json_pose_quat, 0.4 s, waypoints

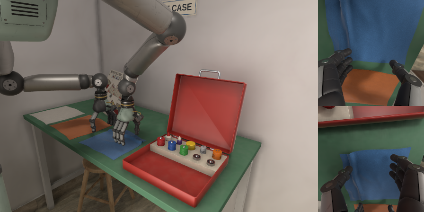R 416 -90 55, 0 0 -100, -100 0 0, 92, tips 0 -55 145, 23 54 147, 0 54 147, -23 54 147. L 413 91 58, 1 0 -100, -100 1 -1, 91, tips 0 56 145, 23 -54 146, 0 -54 147, -23 -54 146. Base. Camera -170 -696 481, 76 56 -31, 60 -80 2
{"right": {"position": [0.416, -0.090, 0.055], "rotation": [0.000, 0.708, -0.706, 0.003], "gripper": 0.092, "thumb": [0.000, -0.055, 0.145], "index": [0.023, 0.054, 0.147], "middle": [0.000, 0.054, 0.147], "ring": [-0.023, 0.054, 0.147]}, "left": {"position": [0.413, 0.091, 0.058], "rotation": [0.003, -0.704, 0.710, 0.000], "gripper": 0.091, "thumb": [0.000, 0.056, 0.145], "index": [0.023, -0.054, 0.146], "middle": [0.000, -0.054, 0.147], "ring": [-0.023, -0.054, 0.146]}, "base": [0.000, 0.000, 0.000]}

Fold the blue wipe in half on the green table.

{"right": {"position": [0.417, -0.090, 0.046], "gripper": 0.082, "thumb": [0.000, -0.050, 0.145], "index": [0.023, 0.050, 0.147], "middle": [0.000, 0.050, 0.147], "ring": [-0.023, 0.050, 0.147]}, "left": {"position": [0.415, 0.091, 0.048], "gripper": 0.081, "thumb": [0.000, 0.050, 0.145], "index": [0.023, -0.048, 0.146], "middle": [0.000, -0.048, 0.147], "ring": [-0.023, -0.048, 0.146]}}
